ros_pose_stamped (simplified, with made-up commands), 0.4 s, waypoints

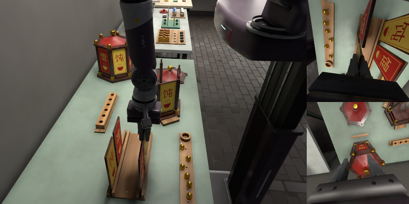R 498 -436 319, 1 0 -100, 3 100 0, 55. L 375 232 142, 1 0 -100, 100 -3 1, 9. Base. Camera 324 734 646, 4 -80 -59, -100 -6 1
right_pose: {position: {x: 0.4976, y: -0.4362, z: 0.3186}, orientation: {x: 0.015, y: 1.000, z: -0.002, w: 0.004}}
right_gripper: {position: 0.0549}
left_pose: {position: {x: 0.3748, y: 0.2320, z: 0.1420}, orientation: {x: 0.719, y: 0.695, z: 0.002, w: 0.004}}
left_gripper: {position: 0.0089}
base: {forward: 0.0000, left: 0.0000, turn_left: 0.000}

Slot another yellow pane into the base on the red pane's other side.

right_pose: {position: {x: 0.4974, y: -0.4361, z: 0.3187}, orientation: {x: 0.015, y: 1.000, z: -0.002, w: 0.004}}
left_pose: {position: {x: 0.3756, y: 0.2326, z: 0.1503}, orientation: {x: 0.719, y: 0.695, z: 0.002, w: 0.004}}
left_gripper: {position: 0.0076}
base: {forward: -0.0001, left: 0.0002, turn_left: 0.000}
